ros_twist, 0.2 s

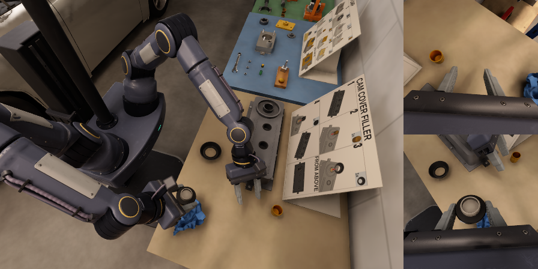R 421 -232 147, 37 55 -75, 83 -55 1, 55. L 600 -155 84, 35 -52 -78, -83 -55 0, 51. Base. Camera 524 -397 739, -17 53 -83, 95 31 0

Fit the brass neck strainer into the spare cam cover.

right_twist: {linear: {x: 0.000, y: 0.000, z: 0.000}, angular: {x: 0.00, y: 0.00, z: 0.00}}
right_gripper: {position: 0.046}
left_twist: {linear: {x: 0.212, y: 0.086, z: -0.013}, angular: {x: -0.01, y: -0.02, z: 0.81}}
left_gripper: {position: 0.055}
cmd_vel: {linear: {x: 0.000, y: 0.000}, angular: {z: 0.00}}
